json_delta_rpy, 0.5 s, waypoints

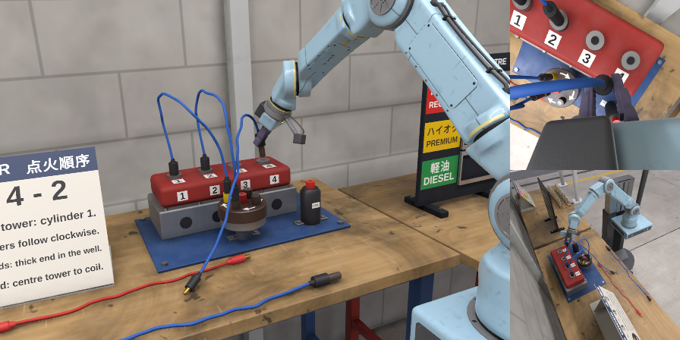R 187 -676 227, 33 -48 -81, -77 -64 7, 22. Base. Camera 615 355 489, -36 -89 -29, -92 38 -4

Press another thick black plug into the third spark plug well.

{"arm": {"position": {"x": 48.8, "y": -57.8, "z": -18.3}, "rotation": {"roll": -1.0, "pitch": -5.8, "yaw": -2.1}, "grip": 0.00}, "base": {"forward": -0.1, "left": 0.0, "turn_left": 0.0}}
